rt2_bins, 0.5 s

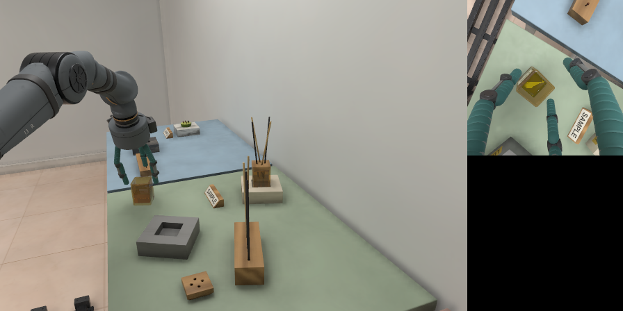R 446 637 82, 11 32 -94, 28 90 34, 86. Camera 418 -362 505, 29 89 -36, 95 -32 -3

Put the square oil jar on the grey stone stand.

0 128 128 115 127 128 128 148
